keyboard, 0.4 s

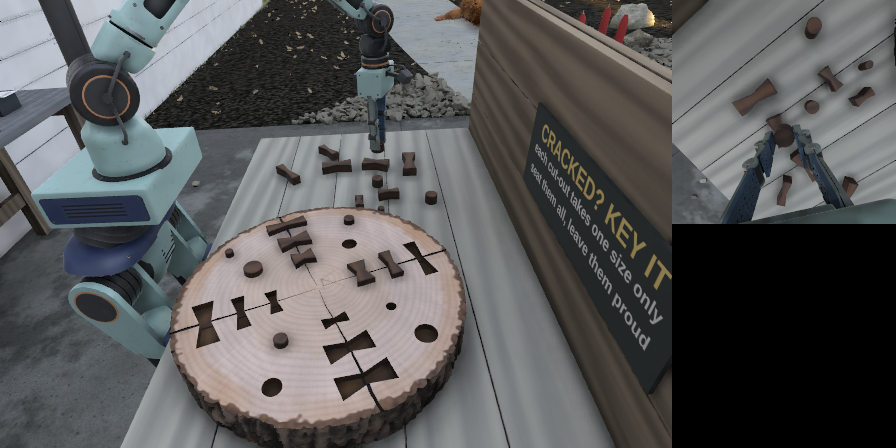R 68 476 1005, 1 100 0, -41 0 -91, 32. Base. Camera 574, -5 59 80, 100 8 0

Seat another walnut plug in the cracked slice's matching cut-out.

> d1 r16 s94 x9
